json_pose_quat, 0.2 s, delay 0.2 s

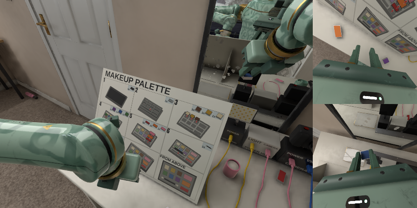R 541 -395 283, 57 -20 -79, -31 -95 1, 25. L 419 13 99, 27 -12 -96, -42 -91 -1, 29. Base. Camera 210 -22 489, 76 -19 -62, -25 -97 0
{"right": {"position": [0.541, -0.395, 0.283], "rotation": [0.055, 0.935, -0.150, 0.315], "gripper": 0.025}, "left": {"position": [0.419, 0.013, 0.099], "rotation": [0.029, 0.966, -0.211, 0.147], "gripper": 0.029}, "base": [0.000, 0.000, 0.000]}

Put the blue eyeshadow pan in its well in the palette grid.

{"right": {"position": [0.514, -0.401, 0.316], "rotation": [0.046, 0.940, -0.120, 0.315], "gripper": 0.000}}
